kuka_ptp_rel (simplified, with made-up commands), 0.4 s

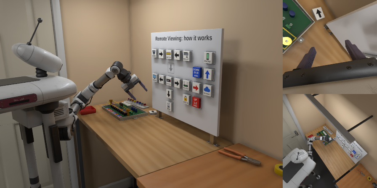R joints -44 99 48 110 92 96 -113, 727 -112 176, 55 -31 -78, 54 -59 61, 82. Torso joints 433. Base. Camera -317 -1136 523, 70 68 -23, 69 -72 -3

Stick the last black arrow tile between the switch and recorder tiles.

PTP_REL {A1 1.16, A2 -0.34, A3 2.51, A4 -6.22, A5 -1.75, A6 1.49, A7 -10.88}
